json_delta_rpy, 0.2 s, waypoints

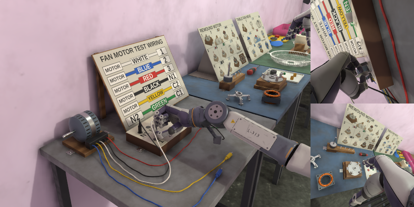R 519 43 1073, 0 0 -100, 100 0 0, 96, tips 15 -12 123, 21 106 124, 4 106 125, -13 107 122, -28 104 102. L 337 737 862, 2 91 -41, -100 1 -2, 1, tips 17 -34 106, 19 -56 108, 7 -44 67, -10 -41 60, -22 -40 55. Camera -381 954 1326, 86 -27 -43, -30 -95 0

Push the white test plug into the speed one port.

{"right": {"position": {"x": 0.2, "y": 0.1, "z": 0.0}}, "left": {"position": {"x": -0.2, "y": -0.5, "z": -5.9}, "rotation": {"roll": -0.5, "pitch": 0.2, "yaw": 0.0}, "grip": 0.00, "thumb": {"thumb_x": 2.0, "thumb_y": -10.0, "thumb_z": -5.0}, "index": {"index_x": 2.0, "index_y": 9.5, "index_z": -6.0}, "middle": {"middle_x": 0.0, "middle_y": 0.0, "middle_z": -1.4}, "ring": {"ring_x": 0.0, "ring_y": -0.5, "ring_z": -1.5}, "little": {"little_x": 0.9, "little_y": 0.1, "little_z": -0.6}}}
